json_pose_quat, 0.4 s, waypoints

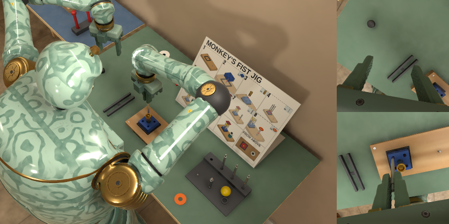R 369 40 162, -1 1 -100, -1 -100 -1, 7. L 398 294 198, 0 1 -100, 48 -88 0, 66. Base. Camera -83 -549 1158, 39 41 -83, 73 -68 1
{"right": {"position": [0.369, 0.040, 0.162], "rotation": [0.003, -1.000, 0.003, 0.005], "gripper": 0.007}, "left": {"position": [0.398, 0.294, 0.198], "rotation": [0.003, -0.969, -0.247, -0.001], "gripper": 0.066}, "base": [0.000, 0.000, 0.000]}

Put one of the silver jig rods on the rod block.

{"right": {"position": [0.369, 0.040, 0.147], "rotation": [0.000, -1.000, 0.003, 0.002], "gripper": 0.000}}
